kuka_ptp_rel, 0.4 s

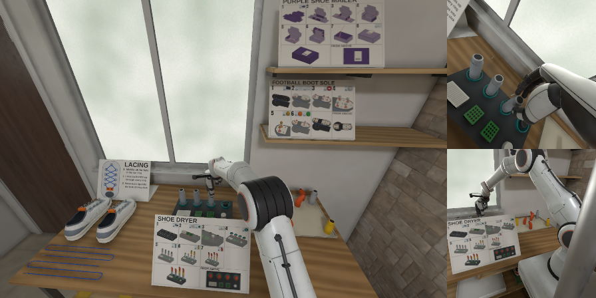R joints -22 41 76 -13 30 2, 781 299 175, -1 1 -100, 96 28 0, 35, tips 22 36 177, 35 91 179, 9 94 178, -14 61 79, -31 60 72. Torso joints 538. Base. Camera 34 165 853, 88 7 -46, 8 -100 0

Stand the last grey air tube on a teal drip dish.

PTP_REL {A1 3.70, A2 -6.17, A3 3.03, A4 4.01, A5 3.49, A6 -8.32}
GRIP(45.4)
SET_thumb({thumb_x -1.1, thumb_y -0.8, thumb_z 0.0})
SET_index({index_x -1.0, index_y 3.3, index_z -1.0})
SET_middle({middle_x 0.0, middle_y 2.4, middle_z 0.0})
SET_ring({ring_x 0.2, ring_y -2.5, ring_z 8.9})
SET_little({little_x 0.3, little_y -3.6, little_z 7.0})
